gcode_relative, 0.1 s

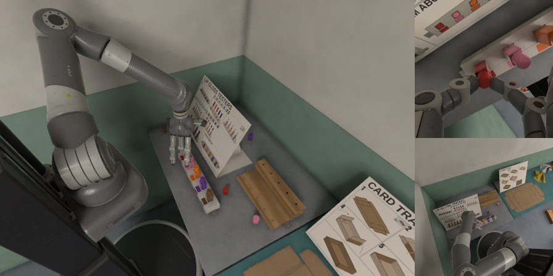R 424 72 102, -5 -4 -100, -80 -60 6, 12, tips 0 -19 175, 30 103 174, 0 17 178, -30 95 176. Base. Camera 47 -483 831, 47 51 -72, 71 -70 -3

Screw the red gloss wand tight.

G91 G1 X0.0 Y0.0 Z0.0 A0.0 B0.0 C0.0 S0.0
